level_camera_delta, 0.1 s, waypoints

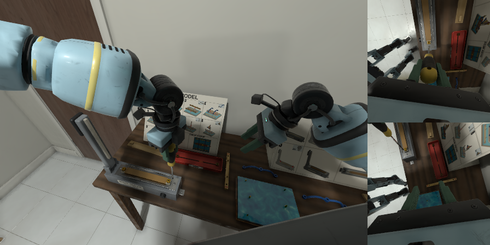R 205 371 325, -44 89 15, 30 -1 95, 50. L -41 376 287, 1 100 -1, 56 0 83, 33. Base. Head -10 41. Camera 642, 0 66 75, 100 0 0

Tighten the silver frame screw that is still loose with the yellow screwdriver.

R499500500500499500510 L506522498500495500467 B500500500 E497496
